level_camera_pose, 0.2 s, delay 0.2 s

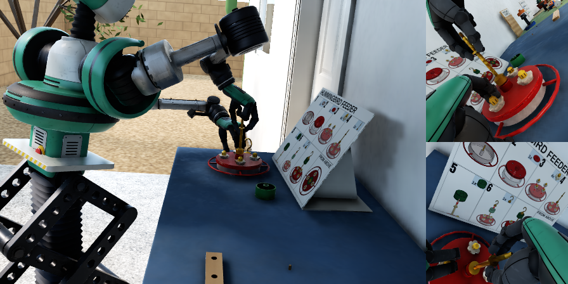R 114 320 1319, 1 100 -1, 96 -1 -27, 17, tips 14 30 124, 23 62 124, 6 63 124, -10 41 56, -22 42 51. L 98 427 1396, 25 86 -44, -41 51 76, 64, tips 15 -11 124, 24 -90 125, 6 -90 125, -10 -43 56, -22 -42 50. Base. Camera 463, 2 27 96, 100 -7 0
R528580580501600499596499473017t500500500i500500500m500500500r500500500l500500500 L525607599525586456459551576064t500500500i500500500m500500500r500500500l500500500 B500500500

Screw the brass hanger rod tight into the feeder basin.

R528580580501600501578499562019t500499500i500501501m500502501r500499504l501498504 L524608599525586456459551576049t500492500i497509501m501510499l501501501
